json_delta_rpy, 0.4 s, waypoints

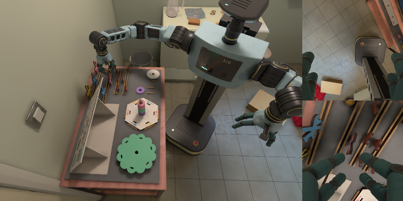R 343 -557 165, 1 1 -100, -84 54 0, 22, tips 18 -19 131, 19 19 131, -19 19 131, -19 -19 131. L 356 252 307, 0 0 -100, 0 -100 0, 112, tips 19 66 131, 19 -66 131, -19 -66 131, -19 66 131. Base. Camera 790 59 936, -45 -30 -84, -55 83 0

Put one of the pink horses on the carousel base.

{"right": {"position": {"x": -5.1, "y": -24.9, "z": -8.0}, "rotation": {"roll": -0.9, "pitch": 0.7, "yaw": -3.0}, "index": {"index_x": 0.0, "index_y": -0.4, "index_z": 0.1}, "middle": {"middle_x": 0.0, "middle_y": 0.4, "middle_z": 0.1}, "ring": {"ring_x": 0.0, "ring_y": 0.1, "ring_z": 0.1}}, "left": {"position": {"x": 0.5, "y": 0.7, "z": -0.4}}, "base": {"forward": -0.3, "left": -0.3, "turn_left": 0.0}}
